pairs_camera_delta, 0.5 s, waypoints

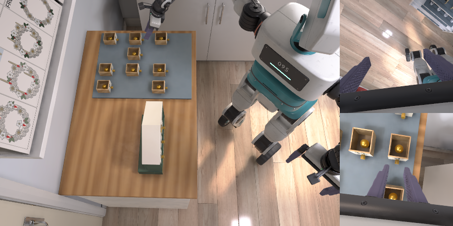R -120 -418 1486, -35 35 87, 3 -92 39, 36. L 446 203 922, 3 39 92, -65 -69 31, 128. Base. Camera 2126, -3 -39 -92

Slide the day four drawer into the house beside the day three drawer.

R: position x=-16 y=+18 z=+44 rotation rx=+0.1 ry=+0.0 rz=+0.1 | L: position x=+0 y=+0 z=+0
